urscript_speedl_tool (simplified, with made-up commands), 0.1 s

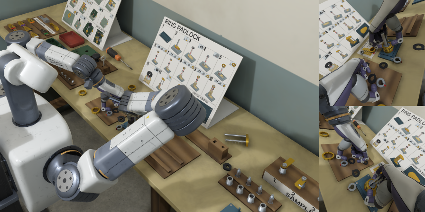R -85 925 1006, -14 99 7, 35 -2 94, 17, tips 17 24 106, 17 68 108, 6 44 66, -10 42 59, -21 41 53. L -162 950 1099, 2 99 -16, -100 0 -10, 22, tips 17 -21 106, 17 -73 107, 6 -43 74, -9 -40 66, -21 -39 59. Base. Camera 952, 1 64 77, 100 -1 0

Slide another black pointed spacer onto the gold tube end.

right: speedl(in_tool([0.000, 0.000, 0.000, 0.00, 0.00, 0.00]), a=5)
right: rq_move(216)
right: set_thumb([0.000, 0.000, 0.000])
right: set_index([-0.007, 0.021, 0.017])
right: set_middle([0.000, 0.000, 0.000])
right: set_ring([0.000, 0.000, 0.000])
right: set_little([0.000, 0.000, 0.000])
left: speedl(in_tool([0.000, 0.000, 0.000, 0.00, 0.00, 0.00]), a=5)
left: rq_move(208)
left: set_thumb([0.000, -0.051, -0.001])
left: set_index([0.004, 0.050, -0.001])
left: set_middle([0.000, 0.000, 0.000])
left: set_ring([0.000, 0.000, 0.000])
left: set_little([0.000, 0.000, 0.000])
set_base([0.000, 0.000, 0.00])
